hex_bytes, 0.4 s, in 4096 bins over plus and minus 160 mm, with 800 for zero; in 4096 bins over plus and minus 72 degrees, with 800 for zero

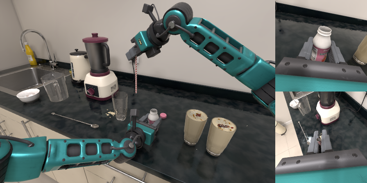R -23 119 505, -59 57 57, 69 -1 72, 9. L 65 374 450, 52 14 84, 85 0 -52, 44. Camera 1342, 0 47 88, 100 0 0

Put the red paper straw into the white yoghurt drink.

51D90F5F4785807859EBB800801800800800800A3B
